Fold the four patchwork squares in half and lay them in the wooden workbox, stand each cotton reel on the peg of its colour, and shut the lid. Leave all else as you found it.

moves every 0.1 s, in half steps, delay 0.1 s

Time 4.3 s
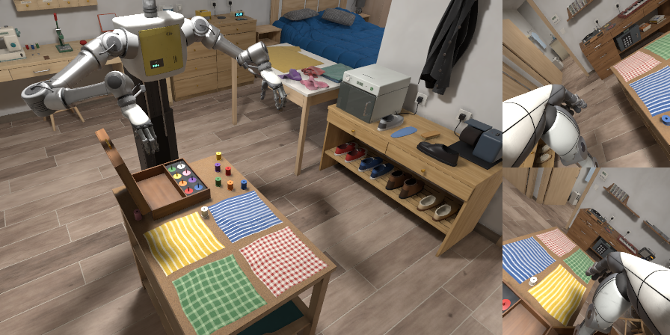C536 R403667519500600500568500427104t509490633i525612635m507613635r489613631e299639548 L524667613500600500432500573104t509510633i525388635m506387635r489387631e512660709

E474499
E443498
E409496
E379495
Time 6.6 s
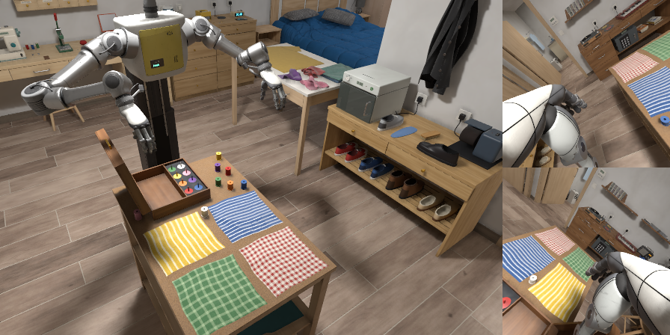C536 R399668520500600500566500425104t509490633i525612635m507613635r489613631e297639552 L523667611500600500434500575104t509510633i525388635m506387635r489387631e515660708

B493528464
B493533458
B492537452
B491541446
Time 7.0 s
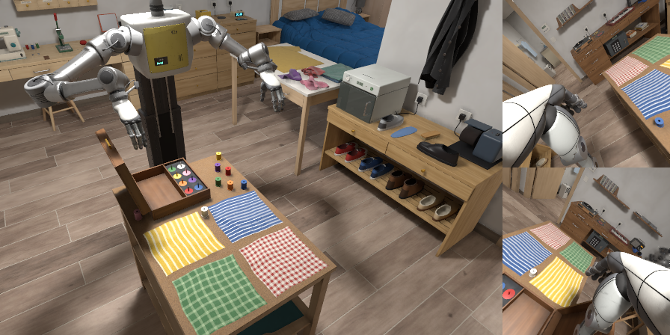C536 R389667528500600500558500419104t509490633i525612635m507613635r489613631e291639570 L522667606500600500442500581104t509510633i525388635m506387635r489387631e523660703

B490545442
B490549437
B489552432
B489556428
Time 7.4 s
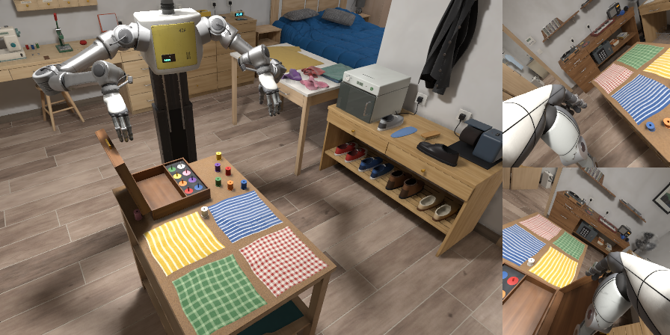C536 R376668540500600500546500411104t509490633i525612635m507613635r489613631e284639600 L519667598500600500454500589104t509510633i525388635m506387635r489387631e535660693

B489559425
B489561421
B488563418
B487565416
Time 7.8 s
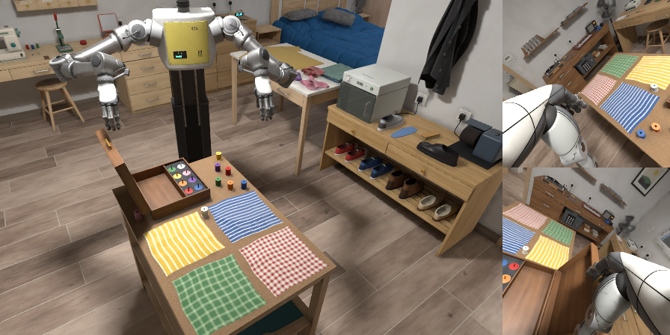C536 R359667564500600500523500403104t509490633i525612635m507613635r489613631e283639640 L511667586500600500477500597104t509510633i525388635m506387635r489387631e548660676

B487566415
B488567413
B488568412
B487569411
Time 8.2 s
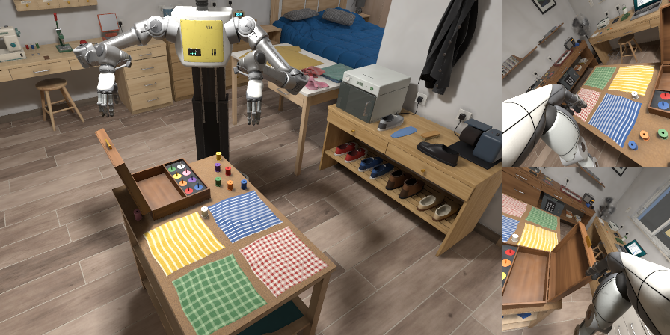C536 R347667593500600500498500400104t509490633i525612635m507613635r489613631e293639685 L500667577500600500502500600104t509510633i525388635m506387635r489387631e559660654

B487569411
B488568412
B488567414
B488566416
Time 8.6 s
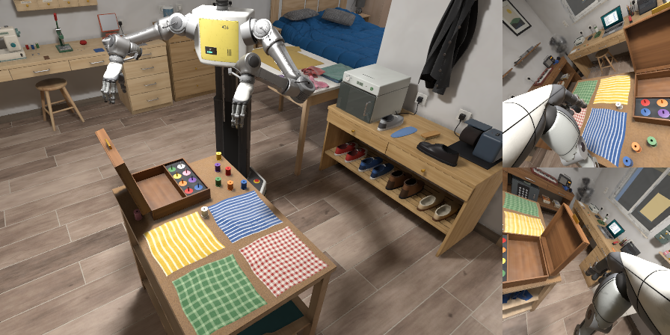C536 R343667621500600500476500403104t509490633i525612635m507613635r489613631e314639728 L489667570500600500524500597104t509510633i525388635m506387635r489387631e563660630

B488564418
B488562420
B488559423
B489556426
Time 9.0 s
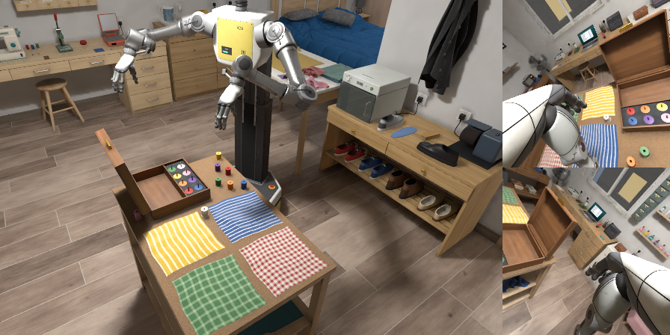C536 R347667651500600500453500412104t509490633i525612635m507613635r489613631e344639762 L475667567500600500547500588104t509510633i525388635m506387635r489387631e562660606

B489554430
B490551435
B490547440
R503498500 B491542444
